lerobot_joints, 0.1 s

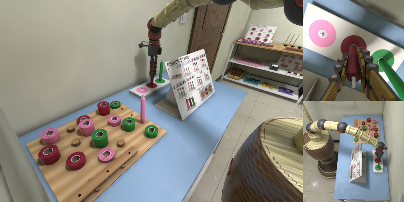R joints 24 56 16 46 0 62 134, 764 -327 893, 0 0 -100, 37 -93 0, 19. Torso joints 244. Base. Camera 288 416 1262, 44 -70 -55, -83 -56 5
{"j1.pos": 24.1, "j2.pos": 56.1, "j3.pos": 15.6, "j4.pos": 45.9, "j5.pos": 0.2, "j6.pos": 62.1, "j7.pos": 134.1, "grip.pos": 14, "t1.pos": 243.6, "forward.pos": 0.0, "left.pos": 0.0, "turn_left.pos": 0.0}

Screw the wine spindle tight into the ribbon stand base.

{"j1.pos": 24.1, "j2.pos": 56.3, "j3.pos": 15.5, "j4.pos": 45.8, "j5.pos": 0.2, "j6.pos": 62.1, "j7.pos": 163.6, "grip.pos": 22, "t1.pos": 243.6, "forward.pos": -0.1, "left.pos": -0.1, "turn_left.pos": 0.0}
